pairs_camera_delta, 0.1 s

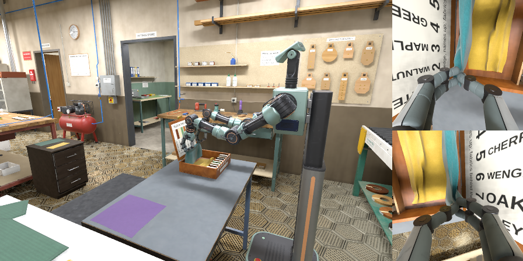R 25 87 1725, -28 93 23, -87 -34 34, 0, tips 0 -6 143, 12 5 145, -12 1 143. L -68 134 1537, -17 88 45, 87 35 -34, 0, tips 0 8 143, 12 -4 145, -12 -5 145. Base. Camera 1458, 0 -97 -24

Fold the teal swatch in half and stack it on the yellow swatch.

R: position x=+1 y=+10 z=+3 rotation rx=+0.0 ry=+0.0 rz=+0.1 thumb thumb_x=+0 thumb_y=+6 thumb_z=-3 index index_x=+0 index_y=-7 index_z=-3 middle middle_x=+0 middle_y=-2 middle_z=-1 | L: position x=+1 y=+10 z=+2 rotation rx=+0.1 ry=+0.0 rz=+0.0 thumb thumb_x=+0 thumb_y=-7 thumb_z=-3 index index_x=+0 index_y=+6 index_z=-3 middle middle_x=+0 middle_y=+7 middle_z=-3 | base forward=+0 left=+0 turn_left=+0.0
